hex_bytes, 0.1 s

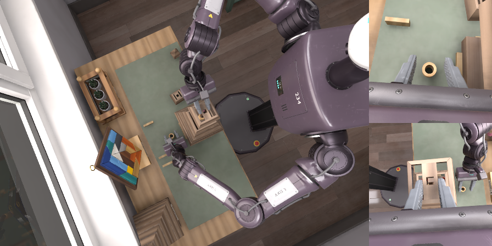R 69 760 144, 25 82 -52, -90 0 -44, 25. L -76 1102 63, -29 74 60, 90 0 44, 48. Base. Camera 1191, 0 99 12, 100 0 0

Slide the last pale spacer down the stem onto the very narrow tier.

7AA7FD86A800800800FFA7B57F984180080080090D800800800
